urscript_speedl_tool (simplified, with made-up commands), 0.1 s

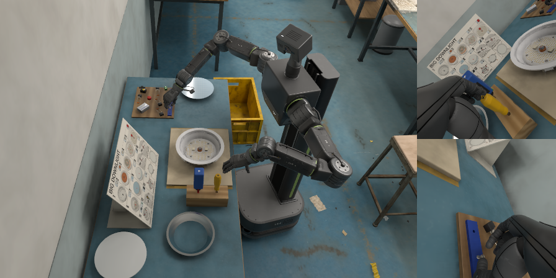R -156 1399 1529, -17 98 7, -67 -7 -74, 9, tips 14 24 91, 14 55 92, 5 37 62, -9 34 55, -18 33 50. L 179 1186 921, 0 100 0, 99 0 -16, 81, tips 13 10 103, 18 -89 104, 3 -90 105, -11 -90 102, -24 -88 86. Base. Camera 1410, 4 74 68, 100 -5 0

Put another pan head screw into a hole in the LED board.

right: speedl(in_tool([-0.007, -0.003, 0.003, -0.09, 0.05, -0.63]), a=5)
right: rq_move(227)
right: set_thumb([0.000, 0.000, 0.000])
right: set_index([0.000, 0.000, 0.000])
right: set_middle([0.000, 0.000, 0.000])
right: set_ring([0.000, 0.000, 0.000])
right: set_little([0.000, 0.000, 0.000])
left: speedl(in_tool([0.000, 0.000, 0.000, 0.00, 0.00, 0.00]), a=5)
left: rq_move(0)
left: set_thumb([0.000, 0.000, 0.000])
left: set_index([0.000, 0.000, 0.000])
left: set_middle([0.000, 0.000, 0.000])
left: set_ring([0.000, 0.000, 0.000])
left: set_little([0.000, 0.000, 0.000])
set_base([0.000, 0.000, 0.00])
